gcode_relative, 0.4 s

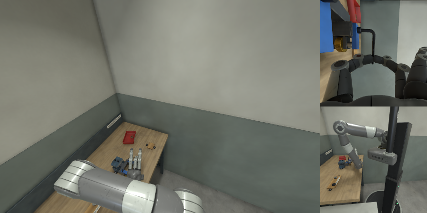R 511 50 134, 89 -46 0, -2 -4 100, 0, tips 0 -13 159, 30 122 160, 0 8 161, -30 123 159. Base. Camera 18 115 937, 73 -39 -56, -47 -88 0

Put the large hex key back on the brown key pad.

G91 G1 X0.5 Y0.7 Z3.6 A-1.8 B0.4 C0.0 S0.0
M100 (thumb) 0.0 2.7 0.2
M100 (index) 0.0 -5.4 5.0
M100 (middle) 0.0 -5.0 -1.3
M100 (ring) 0.0 -5.2 5.1
